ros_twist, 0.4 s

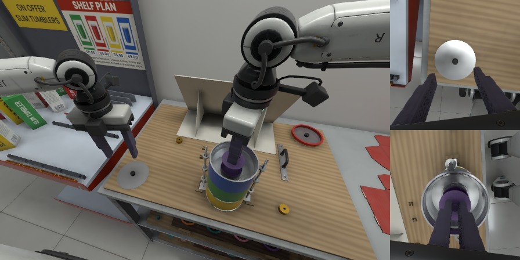R 396 -26 211, 0 0 -100, -95 30 0, 12. L 387 298 140, 0 0 -100, 21 -98 0, 66. Base. Head 13 45. Camera 150 17 531, 69 15 -71, 22 -98 0

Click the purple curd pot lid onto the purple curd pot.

right_twist: {linear: {x: -0.002, y: 0.000, z: -0.027}, angular: {x: 0.00, y: 0.00, z: 0.00}}
right_gripper: {position: 0.000}
left_twist: {linear: {x: 0.000, y: 0.000, z: 0.000}, angular: {x: 0.00, y: 0.00, z: 0.00}}
left_gripper: {position: 0.066}
cmd_vel: {linear: {x: 0.000, y: 0.000}, angular: {z: 0.000}}
head: {pan: 0.00, tilt: 0.00}
